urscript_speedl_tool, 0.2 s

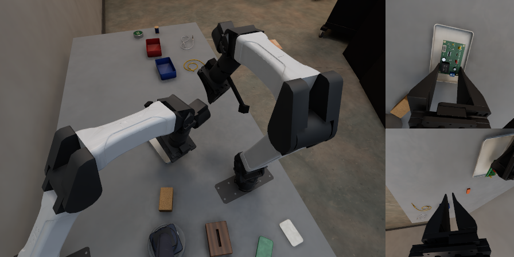R 68 483 485, -38 89 26, -72 -10 -69, 12. L -89 574 391, -17 96 24, 80 -1 59, 44. Camera 637, 0 80 60, 100 0 0

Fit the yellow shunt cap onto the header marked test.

speedl(in_tool([-0.026, -0.095, 0.015, 0.43, 0.21, 0.46]), a=5) # right
rq_move(212) # right
speedl(in_tool([0.000, 0.000, 0.002, 0.00, 0.00, 0.00]), a=5) # left
rq_move(123) # left
